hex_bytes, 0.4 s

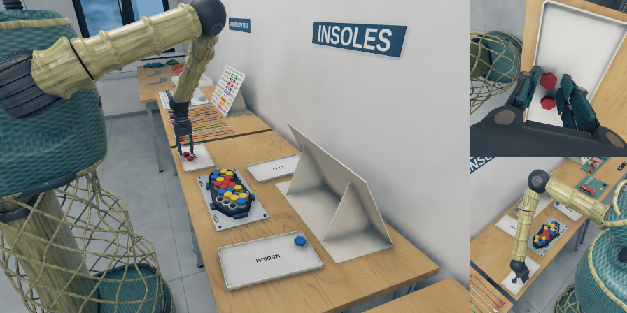R -267 595 1204, 0 100 -1, 97 0 25, 40. Base. Camera 641, -2 47 88, 100 4 0

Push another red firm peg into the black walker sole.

8057FE855800800800A4D800800800
